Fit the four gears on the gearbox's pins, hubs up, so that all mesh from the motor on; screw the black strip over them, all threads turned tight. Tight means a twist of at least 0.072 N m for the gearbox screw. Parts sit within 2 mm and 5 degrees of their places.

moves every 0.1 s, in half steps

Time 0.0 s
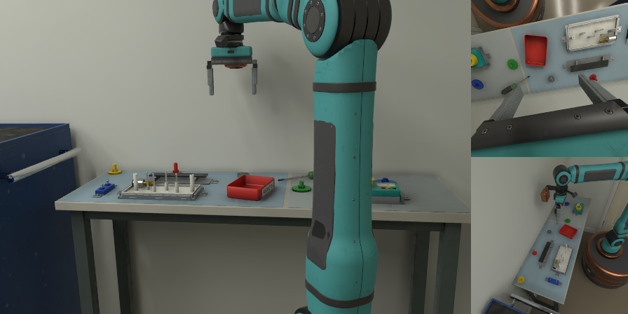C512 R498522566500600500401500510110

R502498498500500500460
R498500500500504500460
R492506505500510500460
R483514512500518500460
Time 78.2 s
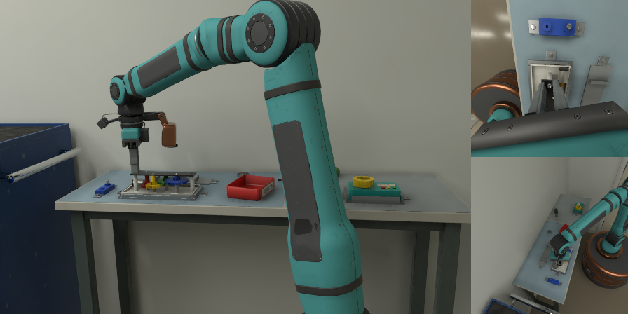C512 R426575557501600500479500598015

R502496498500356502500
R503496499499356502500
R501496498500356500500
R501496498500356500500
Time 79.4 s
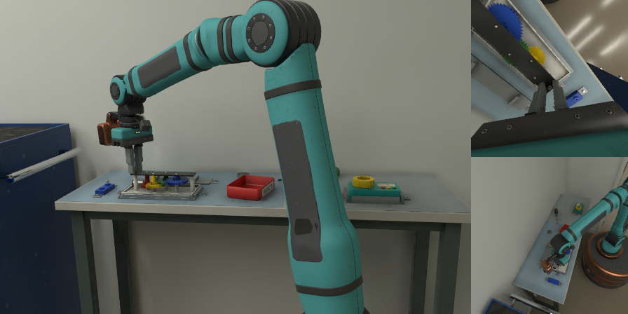C512 R426575557500600500446500416015

R502496499498356501500
R501496497498358501500
R501498498498358501500
R502498498500358500500
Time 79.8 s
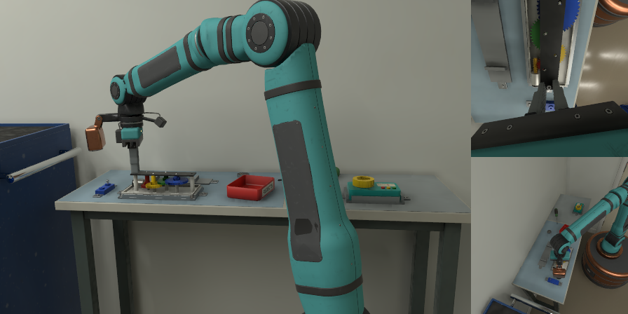C512 R426575557500600500521500402015

R502498498500356500500
R503496499500356500500
R501496498500356500500
R501496498500356500500
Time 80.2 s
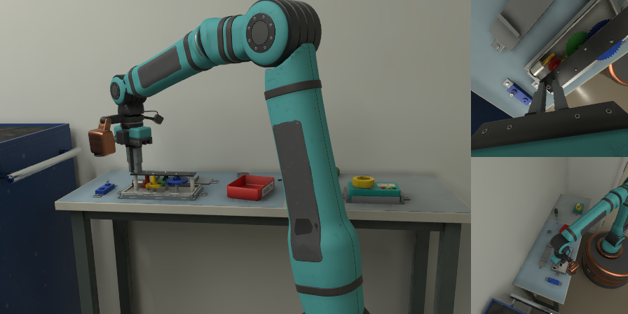C512 R426575557500600500584500446015

R502498499500356500500
R502498499500358500500
R501498498500358500500
R502496498500360500500
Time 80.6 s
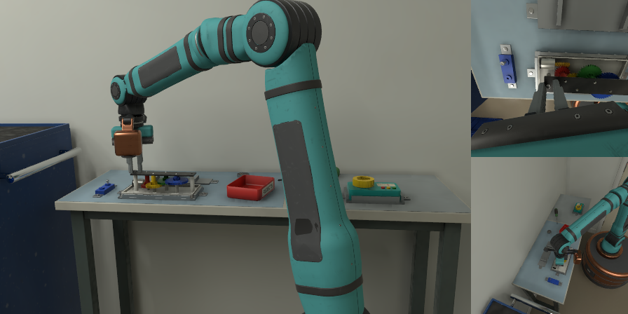C512 R426575557500600500598500521015

R500496498500392500500
R500496500500434500500
hold
hold
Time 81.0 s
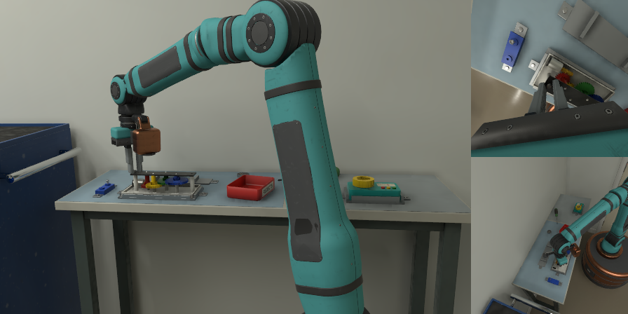C512 R426575557500600500583500556015

hold
R501496498500500500485
hold
hold
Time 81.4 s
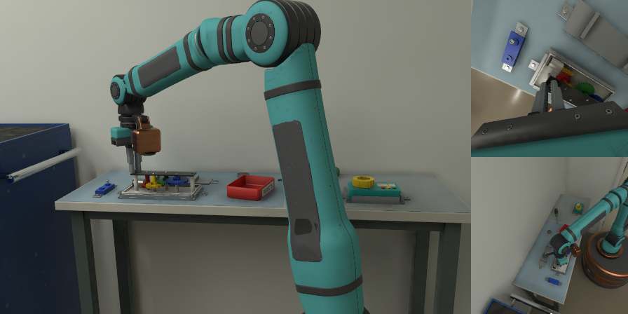C512 R426575557500600500583500556008

hold
R501498498500502500500
R501498498500536500500
R501498498500578500500
R501498498500616500500
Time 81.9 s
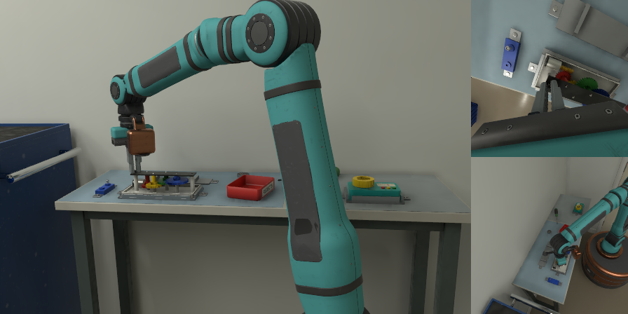C512 R426575557500600500593500535008

R503498499500634500500
R502498499500640500500
R502498498500642500500
R504498498500644500500
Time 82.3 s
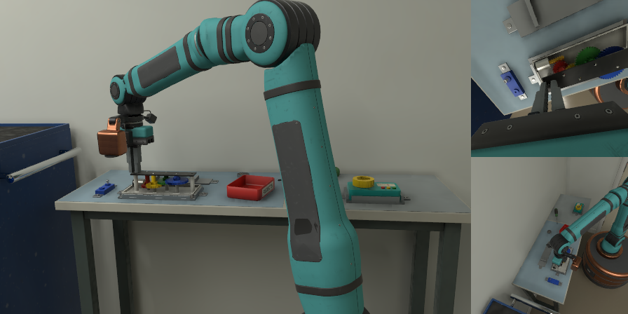C512 R426575557500600500592500461008

R503498497500644500500
R504498498500644500500
R503498497500644500500
R504498498500644500500
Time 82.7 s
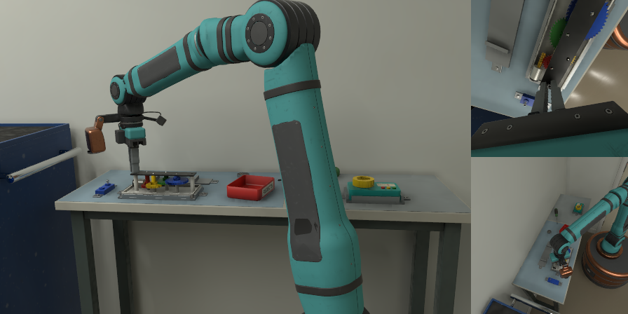C512 R426575557500600500537500407008

R504498497501644498500
R505498497501642498500
R504498498500642498500
R504498498500644500500
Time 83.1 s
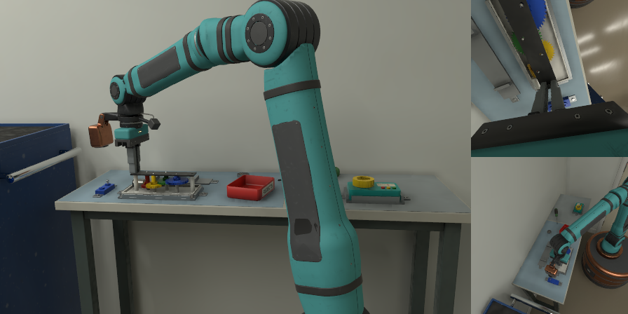C512 R426575557500600500461500408008

R504498499500644500500
R504498498500644500500
R503498497502644499500
R504498498501644498500
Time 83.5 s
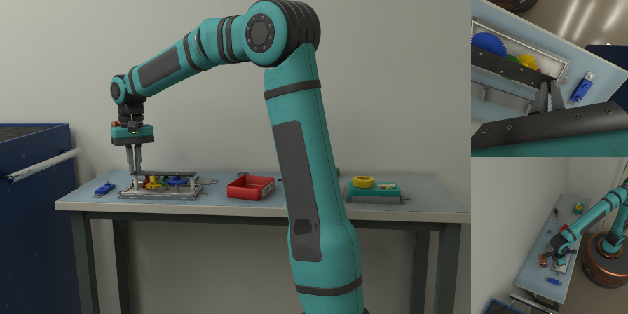C512 R426575557500600500407500463008

R504498497501644498500
R503498497501644498500
R502498498500642498500
R504498498500642498500
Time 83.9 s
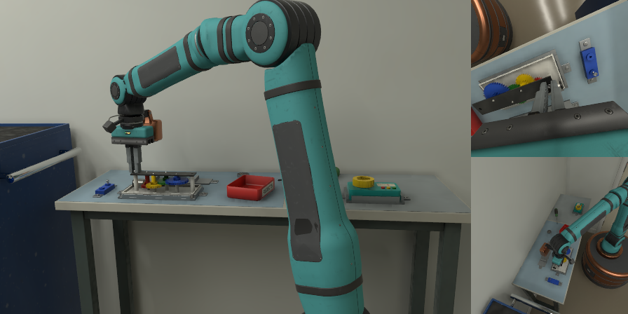C512 R426575557500600500408500539008

R503498497500642500500
R504498498500644500500
R502498499500644500500
R501498498500644500500
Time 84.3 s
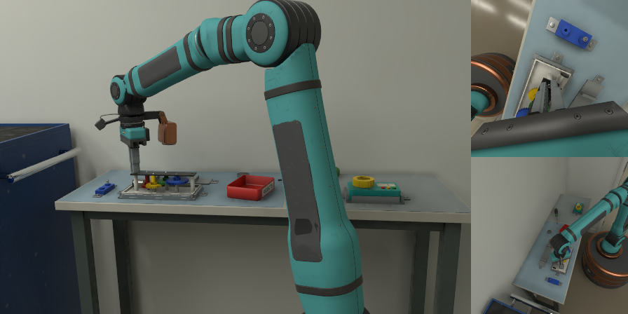C512 R426575557500600500463500593007

R501498498500644500500
R502498499500644500500
R502498498500640500500
R502498498500608500500
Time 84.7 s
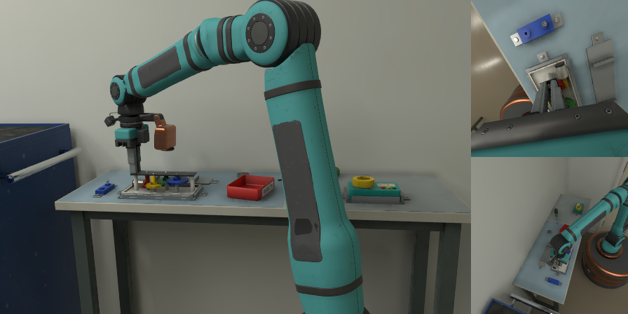C512 R426575557500600500539500592007

R502498499500566500500
hold
hold
hold
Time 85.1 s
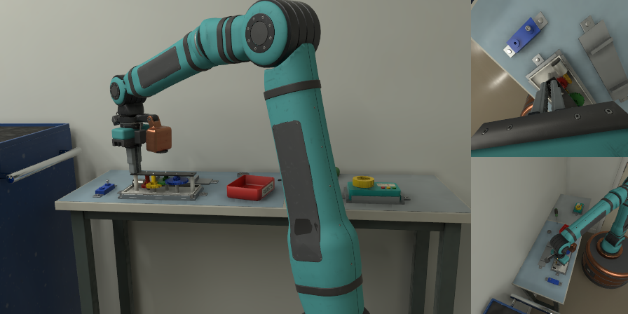C512 R426575557500600500556500583007

hold
R502498499500500500510
R502498499500500500507
hold
hold
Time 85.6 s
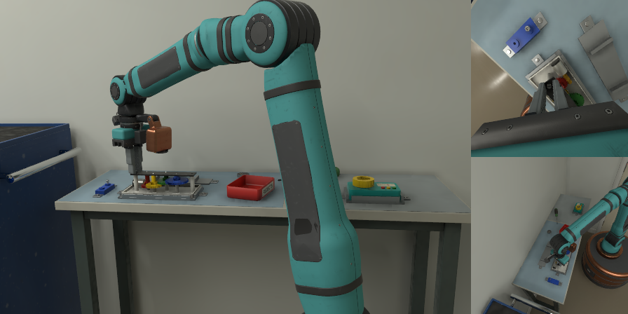C512 R426575558500600500556500583015

R502496496500484500500
R502496496500444500500
R501496497500402500500
R501496497500372500500
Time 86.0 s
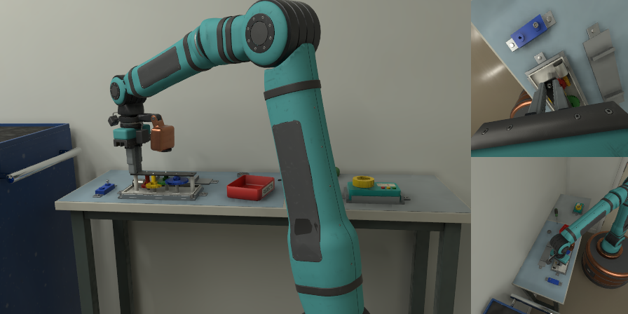C512 R426575557500600500536500593014

R502496499500360500500
R502496498500358500500
R502496498500358500500
R500498498500356500500
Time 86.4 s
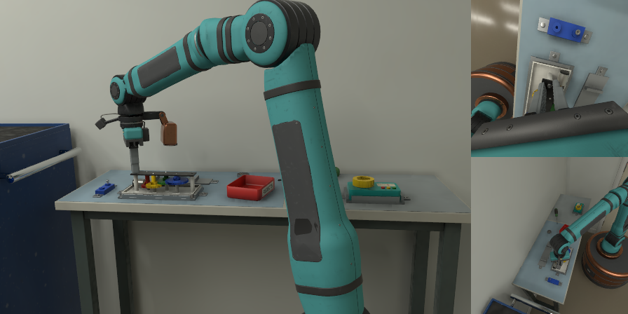C512 R426575557501600500461500592014

R501498498500356500500
R501498498500356500500
R503496497500356500500
R503496498501356502500
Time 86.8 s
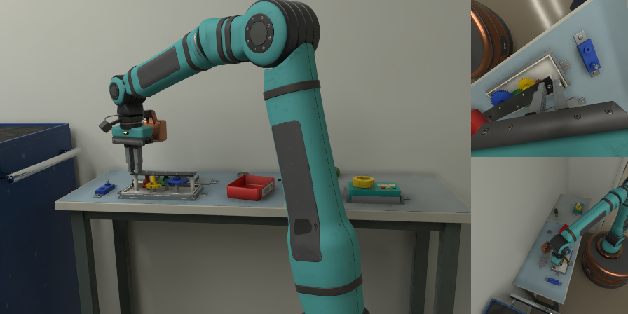C512 R426575557501600500407501537014

R502496499501356502500
R502496498500358502500
R502498498500358500500
R502498498500356500500
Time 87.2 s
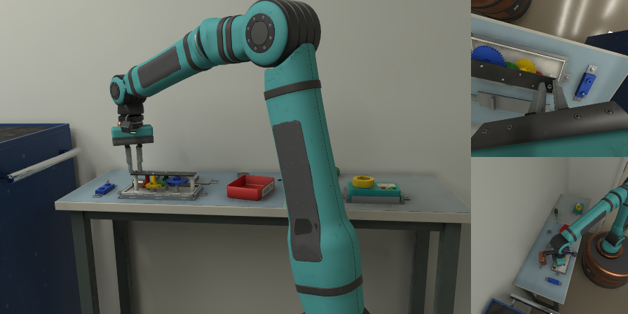C512 R426575557500600500408500461014

R501498498500356500500
R501496498499356502500
R501496499499356501500
R502496499498356501500
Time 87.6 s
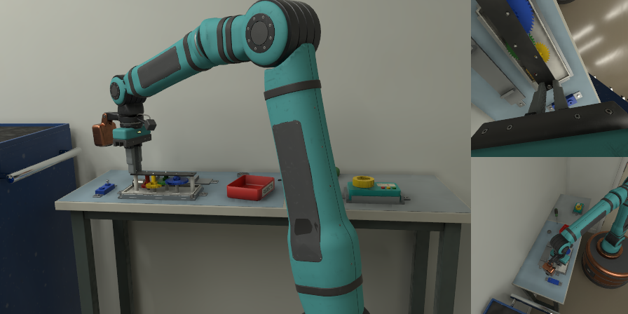C512 R426575557500600500463500407014

R501496497500356500500
R502498498500358500500
R502496498500358500500
R502498498500358500500
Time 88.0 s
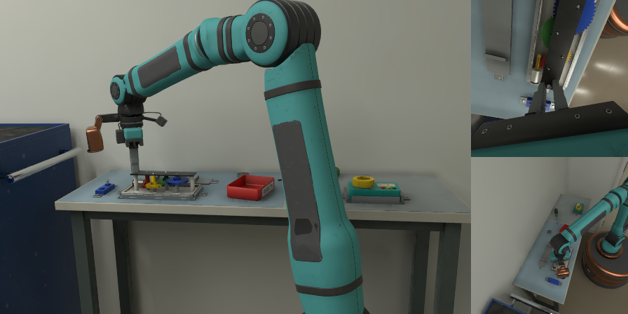C512 R426575557500600500539500408014

R501496498500356500500
R501498498500356500500
R501496499500356500500
R502496499499356498500
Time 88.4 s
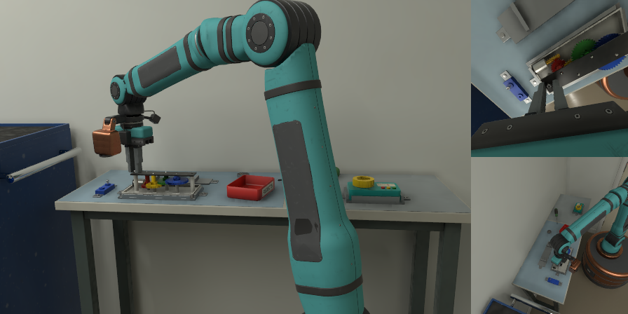C512 R426575557500600500593500463014

R501496497499356498500
R502498498500356500500
R502498498500372500500
R502498498500414500500
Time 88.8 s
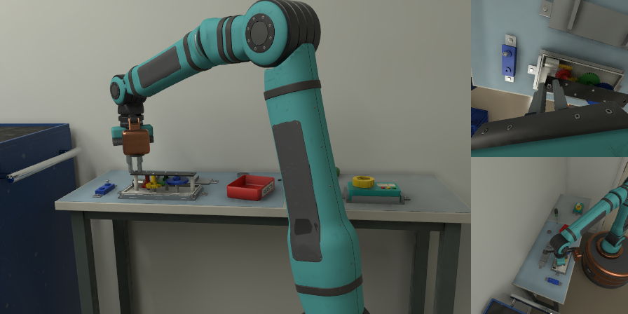C512 R426575557500600500592500539014

R502496496500454500500
hold
hold
hold
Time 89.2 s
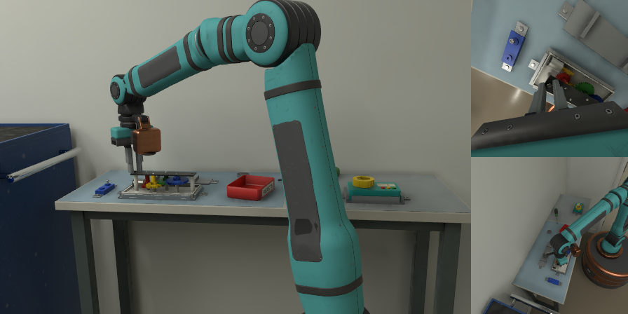C512 R426575557500600500583500556014

R501498498500502500485
hold
hold
R501498498500500500500
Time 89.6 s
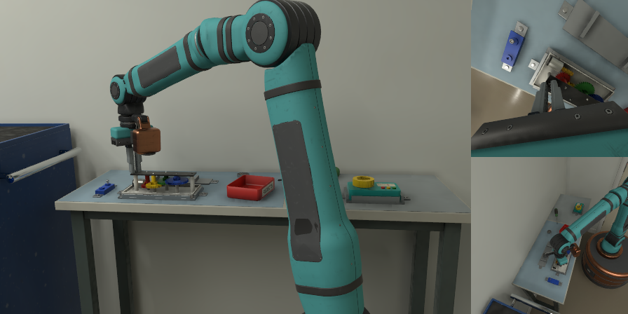C512 R426575557500600500583500556008

R501498498500516500500
R501498498500556500500
R501498498500598500500
R501498498500626500500
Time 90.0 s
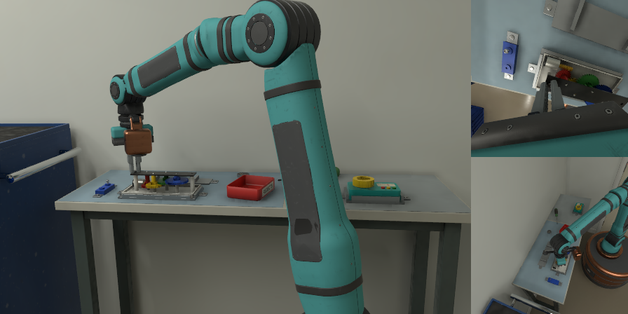C512 R426575557500600500596500527008

R503498499500638500500
R502498498502642500500
R502498500502642500500
R504498499502644500500
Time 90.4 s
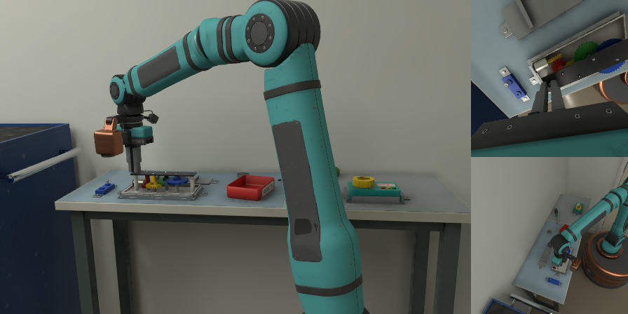C512 R426575557500600500588500452008

R504498498500644500500
R503498498500644500500
R504498499500644500500
R504498498500644500500
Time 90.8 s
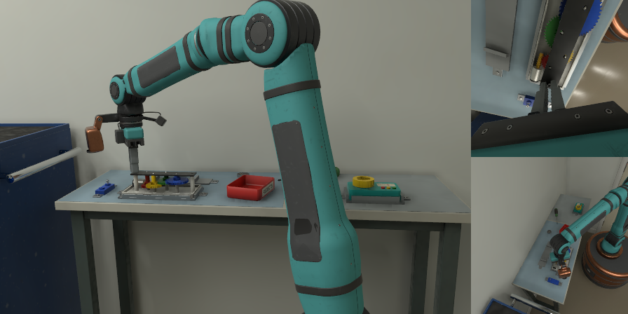C512 R426575557500600500528500404008

R505498498501644498500
R505498497500642498500
R506498498500642498500
R505498497500642498500
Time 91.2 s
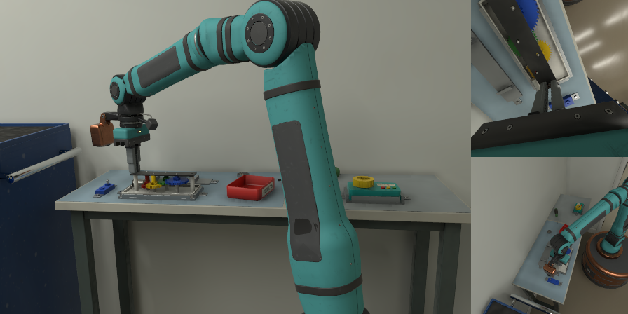C512 R426575557500600500452500412008

R506498498500644500500
R505498497502644499500
R504498496501644499500
R505498496499644497500
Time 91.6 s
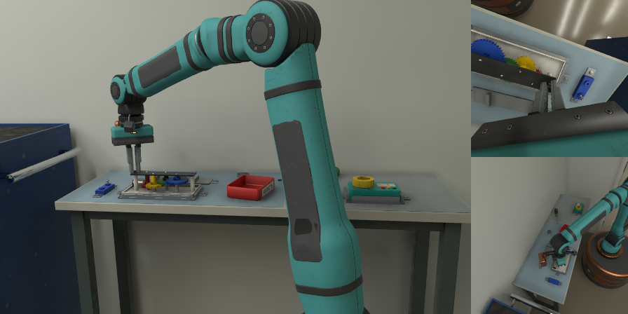C512 R426575558499600500404500472008

R504498495499644497500
R503498496498644498500
R504498496500644498500
R503498495500644500500
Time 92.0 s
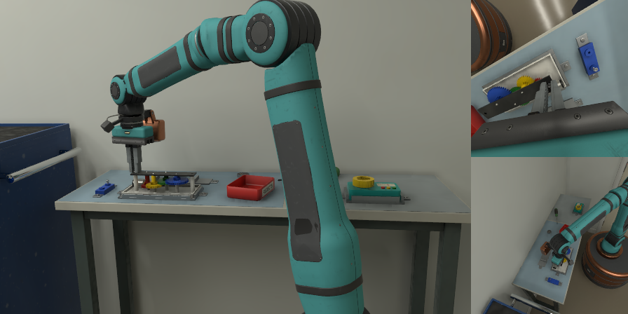C512 R426575558500600500412500548008

R503498497500642500500
R502498496500642500500
R501498496500642500500
R499498497500644500500
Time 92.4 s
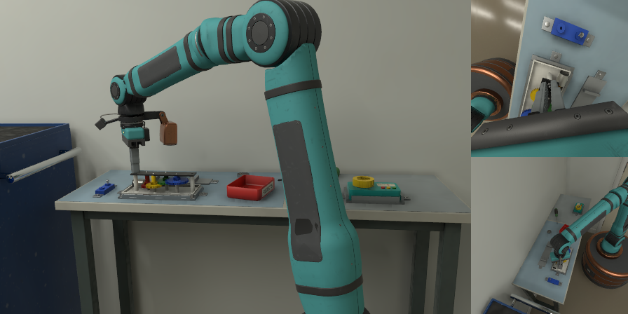C512 R426575557500600501472500596008

R501498498500644500500
R500498498500644500500
R500498498500628500500
R502498498500588500500
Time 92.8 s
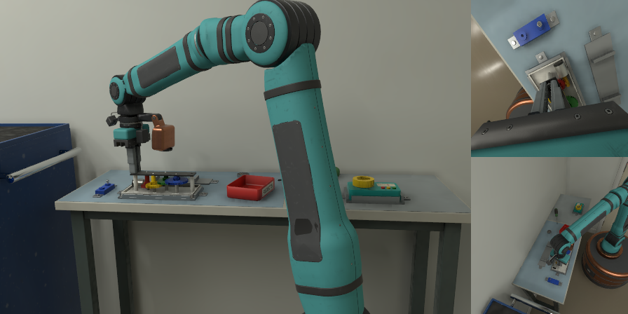C512 R426575557501600500545499589008

hold
R502498499
hold
hold
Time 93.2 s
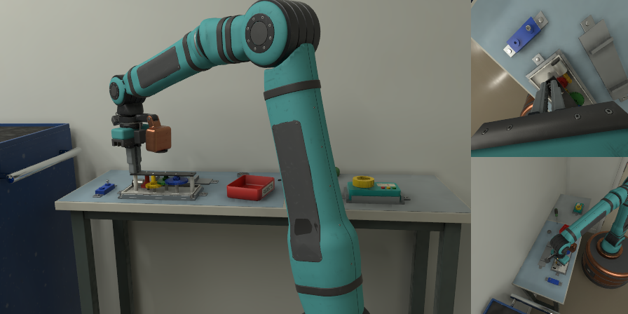C512 R426575557501600500556499583008

R502498499500500500510
R502498499500500500507
R502498499500496500500
R502496499501464502500
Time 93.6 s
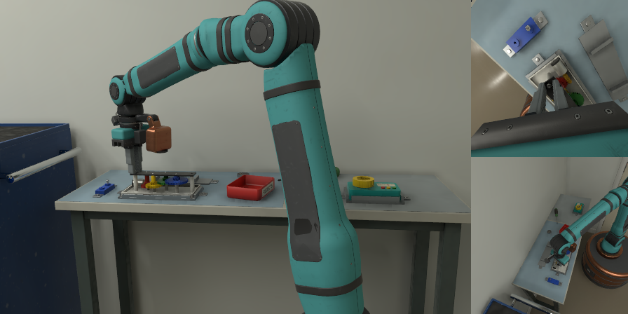C512 R426575557501600500555500584015

R501496497498422501500
R501496497498386501500
R501496497500366500500
R501498498500358500500
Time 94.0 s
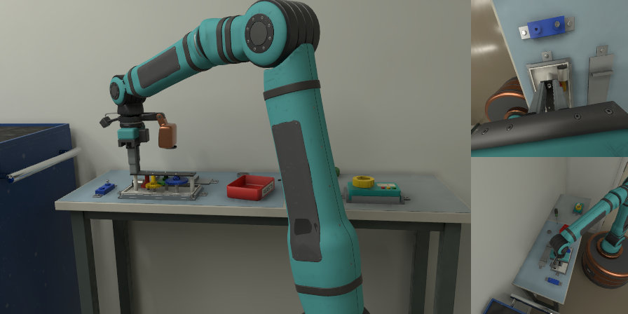C512 R426575557501600500499500600015

R502496498500356500500
R502498498500356500500
R503498499500356500500
R502496496499356502500
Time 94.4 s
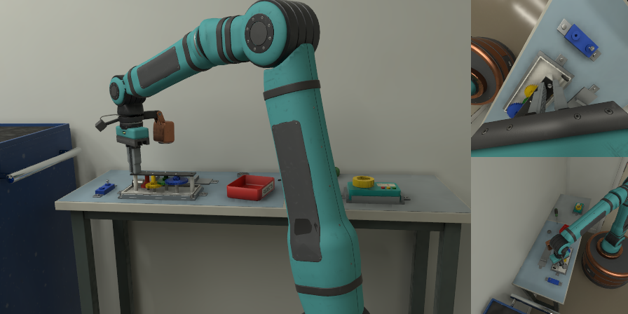C512 R426575557501600500428501570015

R503496497499356502500
R502496499498356501500
R502498499500358500500
R501498498500358500500
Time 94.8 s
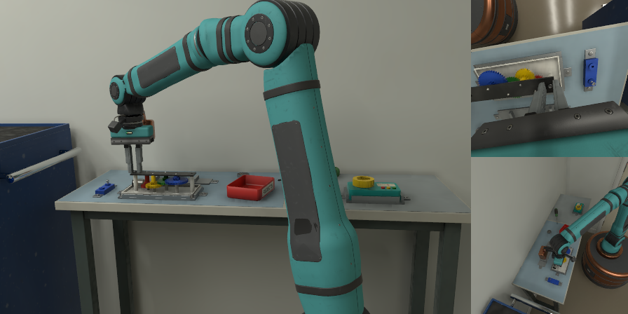C512 R426575557501600500400501499015

R502496498500356502500
R502496498500356502500
R503496499499356502500
R501498498500356500500
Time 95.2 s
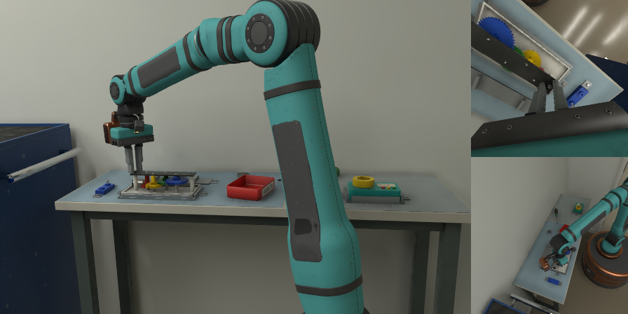C512 R426575557501600500430500428015

R501498498500356500500
R502498499500356500500
R502496499498356501500
R501496498498356501500
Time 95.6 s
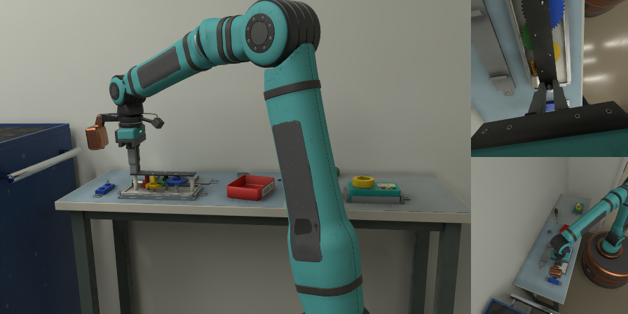C512 R426575557501600500502500400015

R502496498498356500500
R502498498500358500500
R503498499500358500500
R501496498500358500500
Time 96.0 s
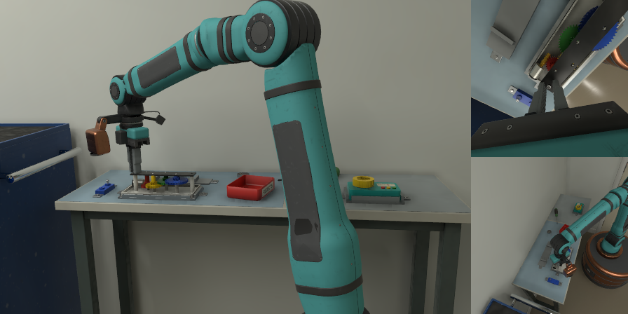C512 R426575557500600501572500430015

R501496498498356499500
R500496497499356498500
R501498497498356501500
R501498498498356501500
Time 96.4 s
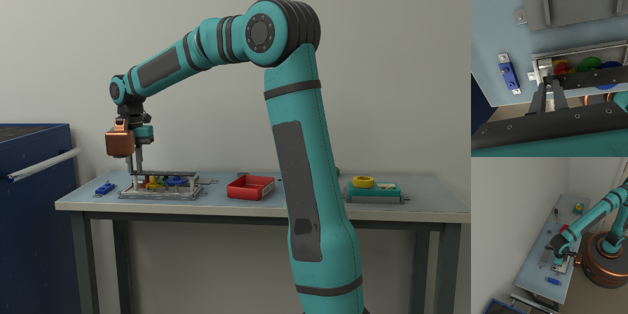C512 R426575557500600500600500502015

R502498498498358500500
R502496498500392500500
R502496501500434500500
hold
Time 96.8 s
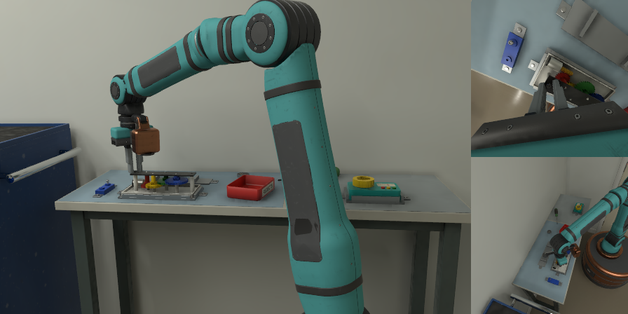C512 R426575557500600500583500555015

hold
R501498498
R502498497500500500485
hold
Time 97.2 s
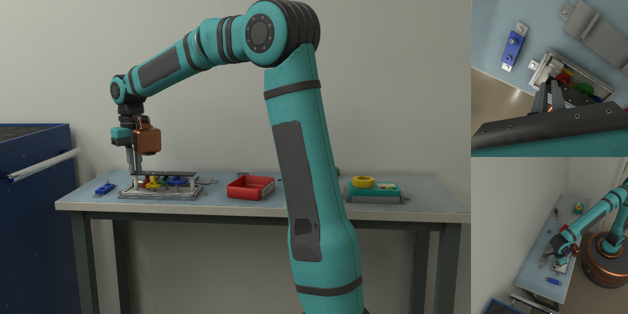C512 R426575557500600500582500557008

hold
hold
R501496498500504500500
R501496498500536500500
R501496498501578498500
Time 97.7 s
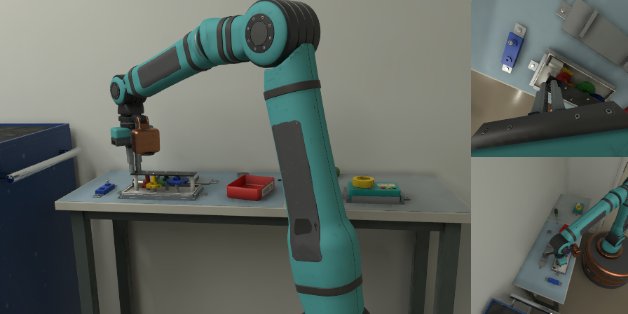C512 R426575557500600500587500549008

R501498498503616499500
R503496499503634499500
R502498499502640501500
R502498498500642502500
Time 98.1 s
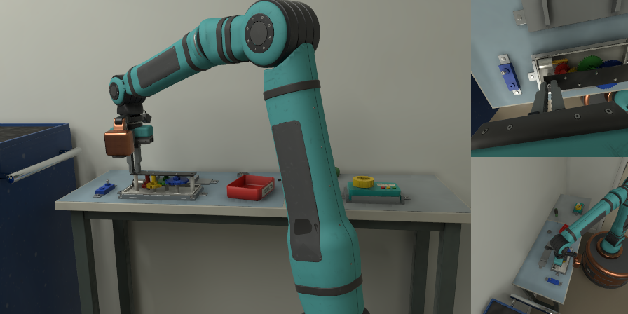C512 R426575557501600500598499481008

R504498498500644502500
R504498499501644502500
R504498498502644499500
R504498499502644499500
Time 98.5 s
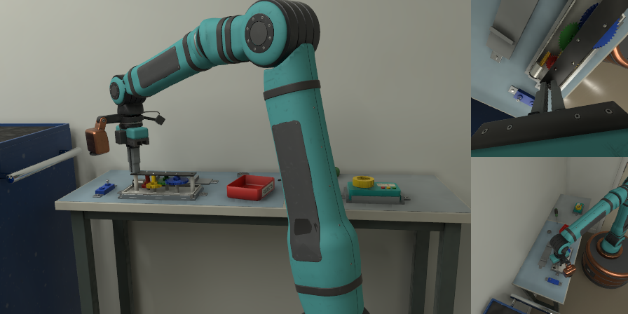C512 R426575557500600500556500417008

R504498498501644498500
R505496498500644500500
R505498497500644500500
R504498498502644500500
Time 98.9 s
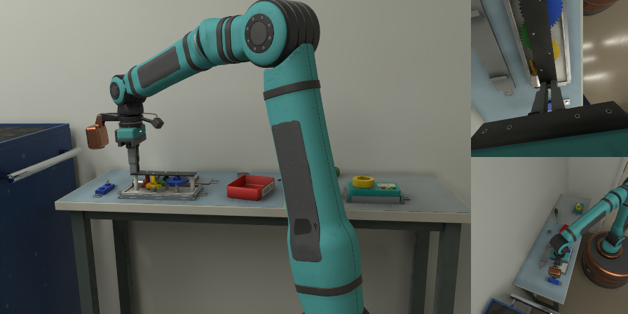C512 R426575557500600500480500402008

R506498497502644498500
R506498498501642498500
R505498497501642497500
R505498496502642499500
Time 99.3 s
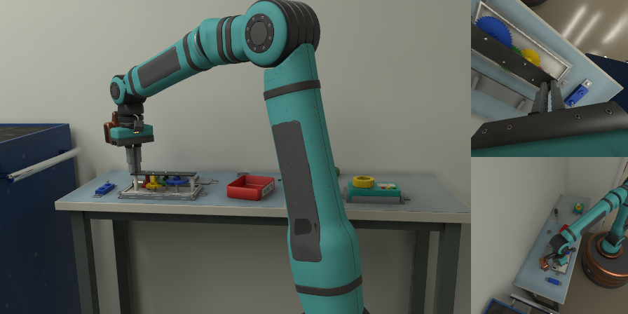C512 R426575558500600500417500444008

R504498498501644498500
R504496497501644498500
R503498497501644498500
R504498496500644498500
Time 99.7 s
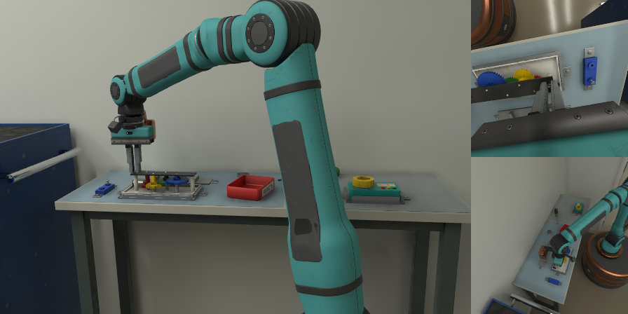C512 R426575558500600500402500520008

R504498498500644498500
R503496497500644500500
R504498498500644500500
R503498497500644500500
